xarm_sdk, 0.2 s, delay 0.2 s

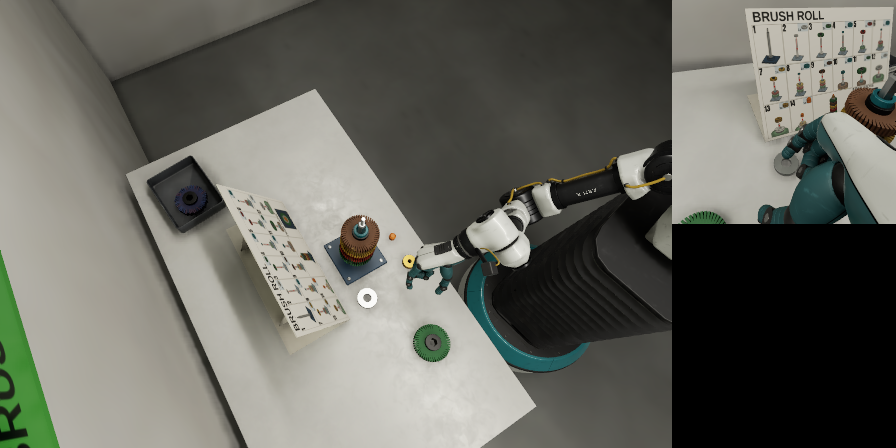R 552 -363 196, 39 31 -87, 62 -78 0, 35, tips 15 12 125, 15 81 126, 6 43 74, -10 40 66, -21 39 60. Base. Camera 870 -367 1145, -26 -26 -93, -74 67 2
arm.set_servo_cartesian([552.5, -363.1, 196.3, -179.8, -29.9, 38.2])
arm.set_gripper_position(309)
arm.move_thumb(15.3, 12.4, 124.6)
arm.move_index(14.8, 81.5, 125.6)
arm.move_middle(6.3, 43.2, 74.3)
arm.move_ring(-9.8, 40.3, 66.1)
arm.move_little(-21.5, 38.8, 59.6)
base.move(0.0, 0.0, 0.0)

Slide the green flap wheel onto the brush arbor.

arm.set_servo_cartesian([576.6, -280.4, 141.6, -180.1, -30.2, 56.3])
arm.set_gripper_position(313)
arm.move_thumb(15.3, 12.5, 124.7)
arm.move_index(14.9, 82.1, 125.1)
arm.move_middle(6.3, 43.2, 74.4)
arm.move_ring(-9.9, 40.4, 65.5)
arm.move_little(-20.9, 38.9, 58.9)
